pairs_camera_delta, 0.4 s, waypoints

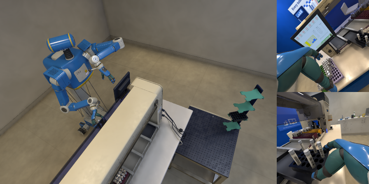R -338 283 1537, 71 69 15, -53 66 -54, 81, tips 13 1 125, 24 98 125, 6 97 125. L -278 -108 1551, 9 65 76, -88 -31 37, 96, tips 15 12 123, 21 -106 124, 4 -106 125. Base. Camera 1693, -9 -65 -76

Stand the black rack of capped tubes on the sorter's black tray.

R: position x=+15 y=+23 z=+18 rotation rx=+0.0 ry=+0.1 rz=-0.1 grip=-15 thumb thumb_x=+3 thumb_y=+28 thumb_z=-1 index index_x=-1 index_y=-19 index_z=+1 middle middle_x=+0 middle_y=-14 middle_z=+0 | L: position x=+0 y=+0 z=+0 | base forward=+0 left=+0 turn_left=+0.0
